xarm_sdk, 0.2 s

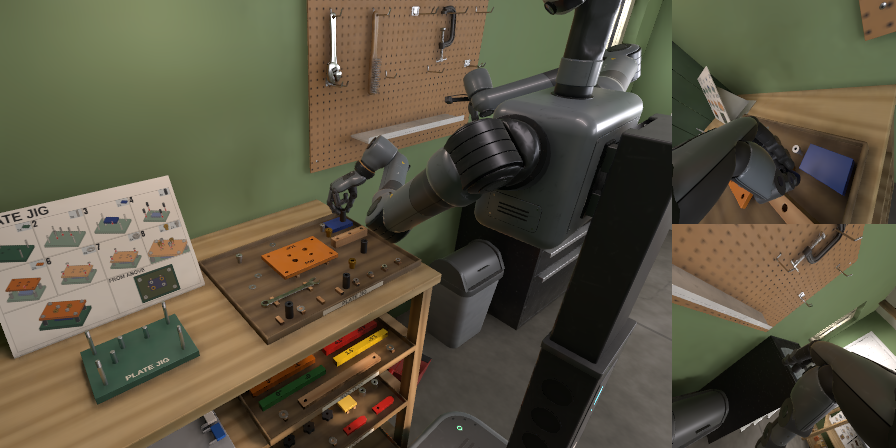R 474 -471 305, -5 -36 -93, 49 -82 29, 96, tips 17 -13 122, 29 106 123, 6 107 125, -18 107 121. L 612 23 93, 0 0 -100, -59 -80 0, 8, tips 17 -32 123, 24 -52 124, 6 -61 125, -14 -42 57. Base. Camera -226 828 687, 64 -59 -49, -67 -74 1
right.set_servo_cartesian([474.0, -471.1, 305.1, 162.7, 12.7, 27.1])
right.set_gripper_position(850)
right.move_thumb(16.9, -12.8, 121.9)
right.move_index(29.1, 106.0, 123.5)
right.move_middle(5.6, 107.0, 124.6)
right.move_ring(-18.0, 106.8, 121.1)
left.set_servo_cartesian([612.5, 23.2, 93.1, -179.7, -0.1, -36.4])
left.set_gripper_position(67)
left.move_thumb(17.0, -32.4, 123.1)
left.move_index(23.9, -52.0, 123.9)
left.move_middle(5.6, -61.0, 124.9)
left.move_ring(-13.5, -42.4, 56.7)
base.move(0.0, 0.0, 0.0)

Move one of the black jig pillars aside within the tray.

right.set_servo_cartesian([474.0, -470.2, 305.5, 162.7, 12.7, 27.1])
right.move_thumb(16.8, -12.7, 121.9)
right.move_index(29.1, 105.9, 123.5)
left.set_servo_cartesian([626.0, 45.2, 102.9, -180.0, 0.4, -44.9])
left.set_gripper_position(0)
left.move_thumb(18.0, -43.9, 119.4)
left.move_index(24.0, -48.8, 122.7)
left.move_middle(5.6, -52.2, 121.1)
left.move_ring(-13.4, -42.2, 57.1)
